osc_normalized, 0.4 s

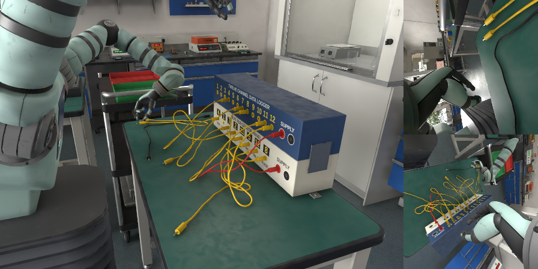R 504 -98 451, 45 -38 -80, 0 90 -43, 9, tips 13 24 104, 13 54 105, 5 37 63. L 358 340 77, -43 -47 -77, 69 -72 5, 7, tips 13 -25 104, 13 -54 106, 6 -36 62. Base. Camera 218 -733 458, 31 87 -39, 94 -34 -1

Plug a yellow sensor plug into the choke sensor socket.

[0.000, 0.000, 0.000, 0.000, 0.000, 0.000, 0.78, 0.000, 0.000, 0.000, 0.000, 0.000, 0.000, 0.000, 0.000, 0.000, 0.030, 0.231, 0.000, 0.019, 0.028, -0.448, 0.81, 0.000, 0.000, 0.000, 0.000, 0.000, 0.000, 0.000, 0.000, 0.000, 0.000, 0.000, 0.000]
